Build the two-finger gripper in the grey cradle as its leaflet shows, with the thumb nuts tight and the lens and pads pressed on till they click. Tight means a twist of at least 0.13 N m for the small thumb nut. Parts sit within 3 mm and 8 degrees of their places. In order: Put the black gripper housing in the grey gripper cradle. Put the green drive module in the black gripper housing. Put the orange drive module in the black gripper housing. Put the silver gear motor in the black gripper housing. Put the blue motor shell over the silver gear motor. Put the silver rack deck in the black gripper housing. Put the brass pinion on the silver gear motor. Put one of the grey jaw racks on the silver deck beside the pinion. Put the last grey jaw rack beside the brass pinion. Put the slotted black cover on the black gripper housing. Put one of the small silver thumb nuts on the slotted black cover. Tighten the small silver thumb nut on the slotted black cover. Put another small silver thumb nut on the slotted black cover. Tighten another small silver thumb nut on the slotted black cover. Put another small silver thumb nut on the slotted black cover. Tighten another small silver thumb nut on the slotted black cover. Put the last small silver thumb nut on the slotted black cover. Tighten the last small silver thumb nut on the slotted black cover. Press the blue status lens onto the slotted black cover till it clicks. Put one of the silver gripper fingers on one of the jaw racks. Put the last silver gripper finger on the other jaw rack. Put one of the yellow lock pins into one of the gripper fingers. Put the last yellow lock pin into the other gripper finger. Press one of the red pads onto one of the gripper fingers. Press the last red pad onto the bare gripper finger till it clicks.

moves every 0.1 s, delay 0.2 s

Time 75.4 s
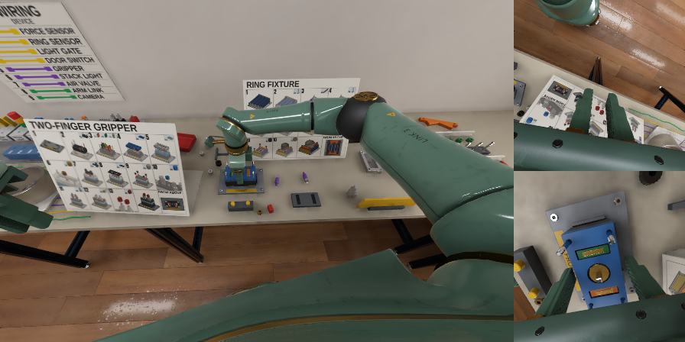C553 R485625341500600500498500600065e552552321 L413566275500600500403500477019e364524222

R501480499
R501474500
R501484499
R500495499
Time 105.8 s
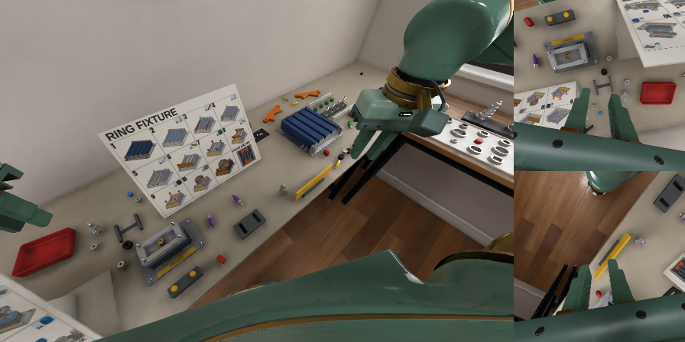C553 R555566309500600500400500506024e623520285 L412565275500600501403500478026e364524222

L476523535
L474525537501501500500
L474525537502502500500
L475523536506506499500
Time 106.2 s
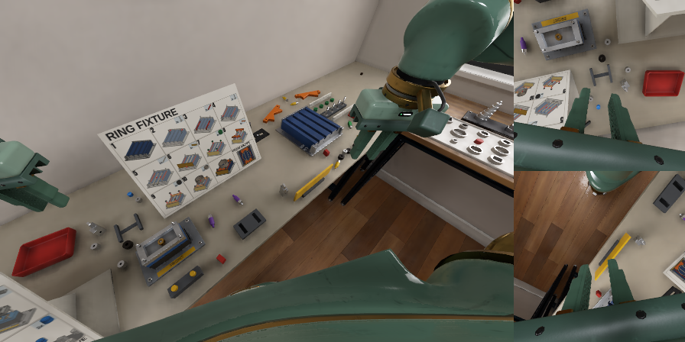C553 R555566309500600500400500506024e623520285 L403574289500600500402500478026e364527227

L477522535511511498500
L479521535513514498500
L480520536513514499500
L481520538513514500500
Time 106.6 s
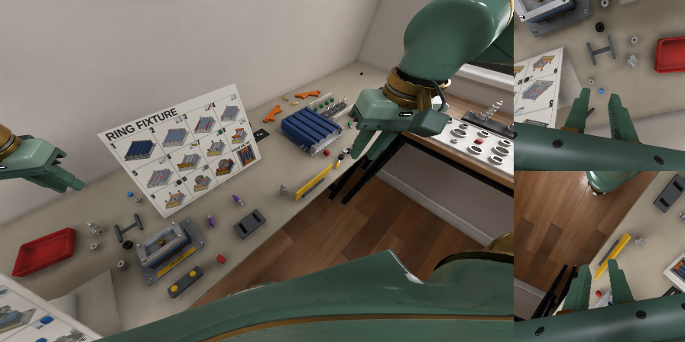C553 R555566309500600500400500506024e623520285 L392585304503599510401504490026e364532231

L482521539513514500500
L483520540513514500500
L484520542514513500500
L488520545513512501500e508513523
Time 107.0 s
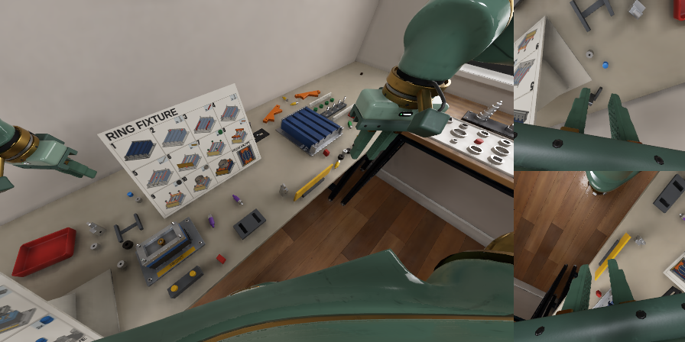C553 R555566309500600500400500506024e623520285 L384594321508596525401505512026e365538235

L494521548512511502500e511513529
L504523547508507501500e516514535
L513527542
L518531533
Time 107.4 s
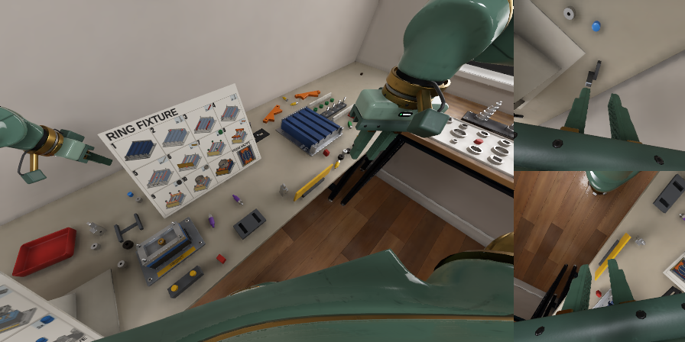C553 R555566309500600500400500506024e623520285 L381604341513591539405501530026e369544246

L519535522
L516532512
L512525506
L506514502
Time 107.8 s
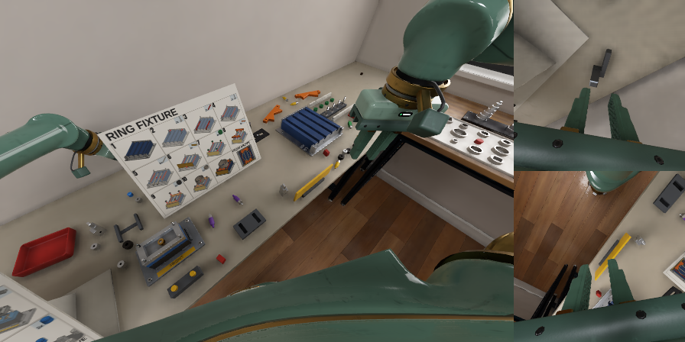C553 R555566309500600500400500506024e623520285 L388618353514591539405501531026e378552260

hold
hold
hold
hold
L501500500
